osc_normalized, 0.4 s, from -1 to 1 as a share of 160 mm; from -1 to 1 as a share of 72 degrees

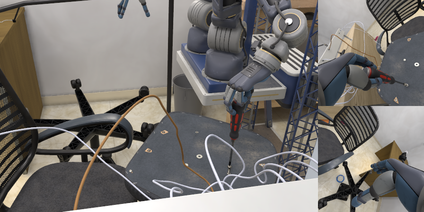R 521 8 952, 0 0 -100, 100 0 0, 81, tips 13 -10 103, 18 89 104, 3 90 105, -11 90 102. L 338 581 873, 4 3 -100, -96 -29 -5, 21, tips 13 -20 104, 19 -53 105, 5 -55 105, -8 -36 47. Camera 650 1224 1289, -16 -84 -51, -98 18 1

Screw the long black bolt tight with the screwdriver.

[0.000, 0.000, 0.000, 0.000, 0.000, 0.000, -1.00, 0.000, 0.000, 0.000, 0.000, 0.000, 0.000, 0.000, 0.000, 0.000, 0.000, 0.000, 0.000, -0.010, 0.005, -0.007, -0.003, -0.004, 0.430, 0.84, 0.000, 0.000, 0.000, 0.000, 0.000, 0.000, 0.000, 0.000, 0.000, 0.000, 0.000, 0.000]
